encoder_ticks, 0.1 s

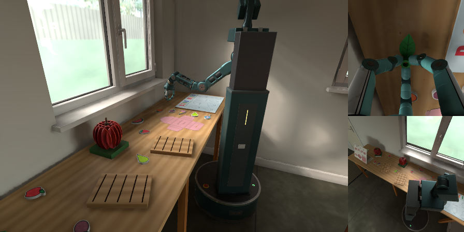R joints -59 40 70 -18 -66 -153, 417 491 823, 7 9 -99, -83 -55 -11, 14, tips 0 -15 152, 13 7 152, -13 8 152. Torso joints 596. Base. Camera -1292 506 1353, 92 -4 -38, -4 -100 1
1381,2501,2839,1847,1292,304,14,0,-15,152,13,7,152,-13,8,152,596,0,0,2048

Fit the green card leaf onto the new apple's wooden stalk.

1426,2418,3032,1841,1289,305,1,0,-6,147,0,0,144,-1,0,144,596,0,0,2048
